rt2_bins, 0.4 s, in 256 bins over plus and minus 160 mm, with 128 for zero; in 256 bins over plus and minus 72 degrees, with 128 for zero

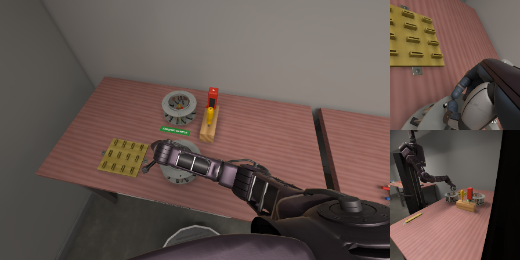R 465 49 112, -3 -3 -100, 96 29 -4, 0, tips 14 29 90, 16 46 92, 6 36 60, -8 34 54, -17 33 49. Base. Head -14 56. Camera 120 -17 798, 54 -13 -83, -23 -97 0

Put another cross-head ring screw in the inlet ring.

0 128 128 126 128 128 128 255 128 128 128 128 128 128 128 128 128 128 128 128 128 128 128 128 128 128 128 128
